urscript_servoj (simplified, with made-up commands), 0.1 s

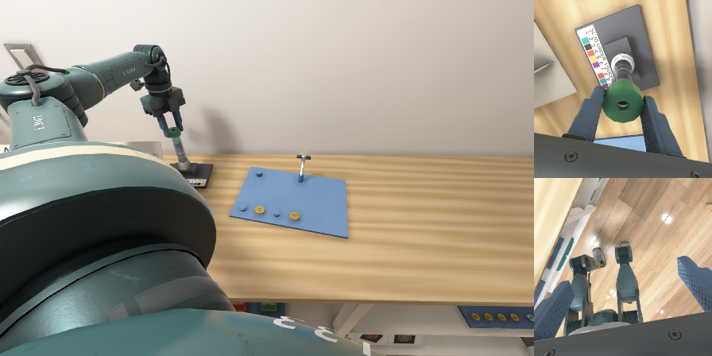R joints 135 46 -106 109 -55 97 -119, 372 -188 396, 0 0 -100, 0 -100 0, 110. L joints 10 92 -12 57 -86 89 69, 308 721 196, 0 -1 -100, 98 22 0, 39. Torso joints 401. Base. Head 46 42. Camera 88 60 556, 52 54 -67, 72 -69 0
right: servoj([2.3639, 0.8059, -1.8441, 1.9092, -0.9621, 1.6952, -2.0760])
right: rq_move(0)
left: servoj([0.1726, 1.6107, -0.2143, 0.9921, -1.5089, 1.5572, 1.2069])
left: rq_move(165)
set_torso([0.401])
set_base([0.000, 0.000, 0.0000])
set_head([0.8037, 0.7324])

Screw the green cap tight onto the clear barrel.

right: servoj([2.3637, 0.8070, -1.8444, 1.9095, -0.9626, 1.6952, -2.0767])
left: servoj([0.1782, 1.5904, -0.1819, 0.9907, -1.5474, 1.5808, 0.7565])
left: rq_move(188)
set_head([0.8026, 0.7325])
